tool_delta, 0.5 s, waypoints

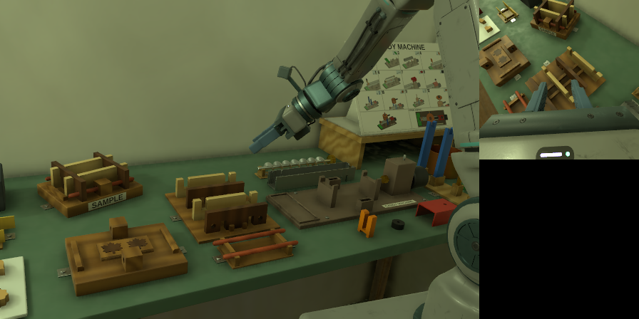R 65 327 944, -70 71 13, 19 1 98, 42. Base. Camera 1377, 3 36 93, 100 -8 0

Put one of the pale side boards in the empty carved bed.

R497503564548510456500 B500500500
